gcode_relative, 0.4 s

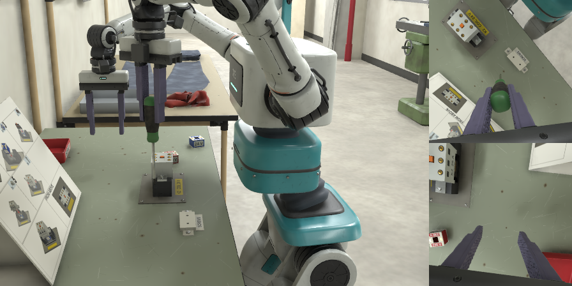R 480 -185 130, 0 0 -100, 100 -3 0, 69. L 348 135 254, 0 0 -100, -82 58 0, 29. Base. Camera 332 1204 538, -11 -94 -31, -99 11 1

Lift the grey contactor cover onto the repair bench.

T1 G91 G1 X-71.0 Y59.1 Z1.7 A0.3 B0.2 C0.0 S75.2
T2 G91 G1 X7.1 Y57.3 Z1.4 A0.0 B0.0 C0.0 S18.9
